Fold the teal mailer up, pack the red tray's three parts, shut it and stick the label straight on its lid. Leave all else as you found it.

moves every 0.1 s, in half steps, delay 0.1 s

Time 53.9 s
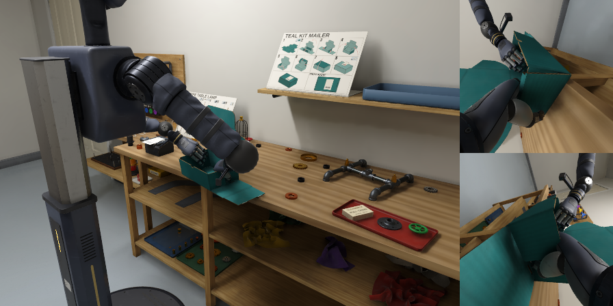C519 R497647580529580553423487563000t520546620i519560625m505554623r487576622l473577609e508580468 L463641622552577538441500580028t515467625i521421625m504426625r488431622l472421609e350579620

R495512495 L503502510492502494500t500501500i500505500l500505500
L500500508487500491500i500505500r500501500l500505500
L500500506484500488500t501492497m500503499
R495514497501500498500 L498498507484500488500t502478491i500510498m501507498r500503499
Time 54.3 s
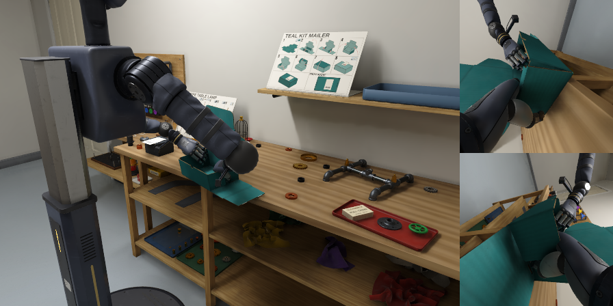C519 R497647580531578554423487562000t520546621i519559625m505554623r487576622l473577609e508580467 L463641623556576532442509581027t515468625i521425625m504427625r488430622l472427609e350580620

L498500507484498488500t504467484i500517496m501510497r500505499
L500498506484498486500t503472486i499516496m500510497
L501498502486500487500i499514496m500509497r500507498l500501500
L501498502489500491500m500509497r500508498l500503500
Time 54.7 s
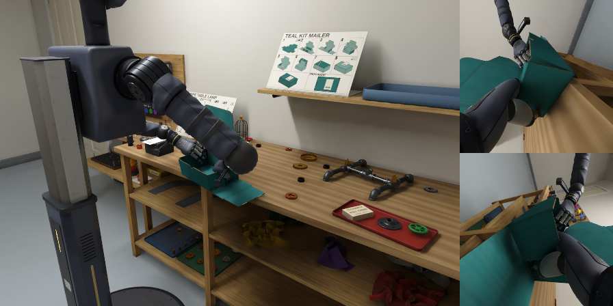C519 R497646580531578555423487563000t520546621i519559625m505554623r487576622l473577609e508581467 L463641624563574524443523579009t515456621i521433624m504431624r488430622l472427609e349584616

Lt505475487i500511497
Li500510497
hold
hold
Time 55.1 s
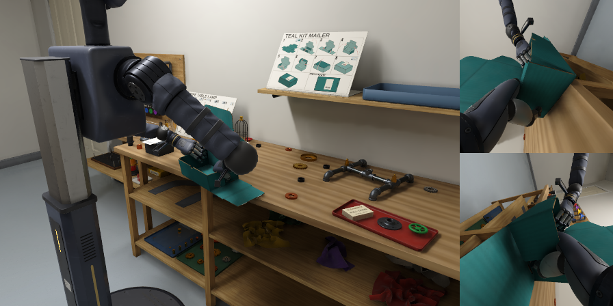C519 R497646580532577555423487563000t520546621i519559625m505554623r487576622l473577609e507581467 L463641624564574522443525578008t515457621i521434624m504432624r487431622l472427609e349586614

L501496502500502500500
L502498499505502503500
L502500499510500506500
L501500498513500509500e505476524
